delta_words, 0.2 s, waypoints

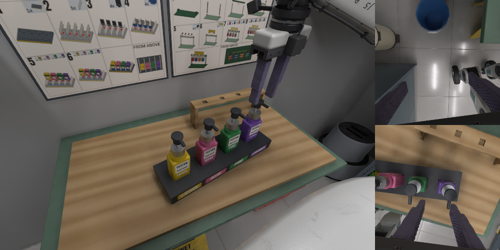R 204 255 406, 1 100 1, 86 -1 51, 52. L -400 407 -122, 0 100 0, 85 0 53, 128. Base. Head -32 42. Camera 505, 0 67 75, 100 0 0

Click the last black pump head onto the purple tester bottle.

R left 33 up 10 near 94 tipnear 1 L right 0 B499500500
